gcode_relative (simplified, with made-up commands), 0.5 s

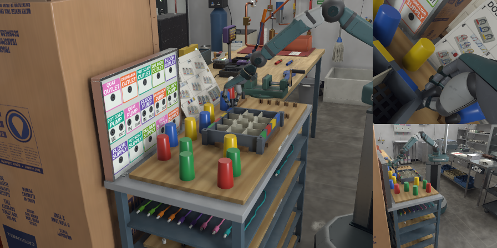R 416 -578 103, 2 -2 -100, 50 -87 2, 10, tips 14 34 124, 25 58 125, 7 60 124. Base. Camera 1746 520 689, -63 -68 -37, -72 70 -5

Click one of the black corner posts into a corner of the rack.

G91 G1 X-0.1 Y-0.2 Z23.8 A0.0 B0.0 C0.0 S0.0
